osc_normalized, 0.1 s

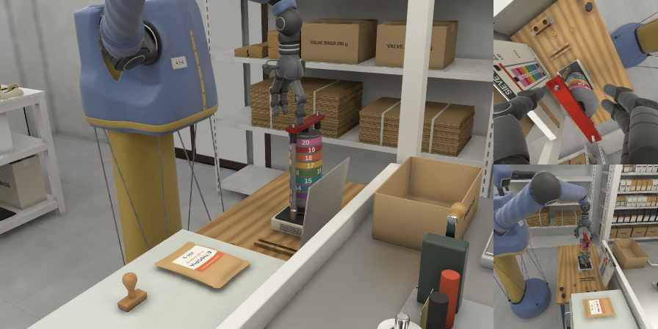R 690 -183 1150, 0 -1 -100, -82 57 0, 104, tips 0 -68 177, 15 59 178, -15 59 178. Base. Camera 1410 -1474 1556, -53 77 -36, 83 55 -4

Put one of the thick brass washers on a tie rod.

[-0.026, -0.048, -0.028, 0.002, 0.003, -0.132, -0.14, 0.000, 0.015, -0.001, 0.000, -0.022, -0.001, 0.000, -0.022, -0.001, 0.000, 0.000, 0.000]
